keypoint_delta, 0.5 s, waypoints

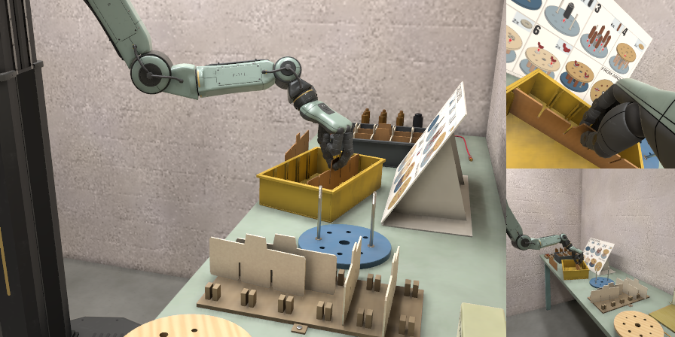R 213 442 1397, 6 100 -5, 81 -8 -58, 0, tips 19 45 148, 31 63 150, 7 64 149, -14 52 68. Base. Camera 541, 0 31 95, 100 0 0

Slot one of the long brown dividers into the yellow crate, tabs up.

R500509500500500500500500500t501507498i499497499m500497499r500500500
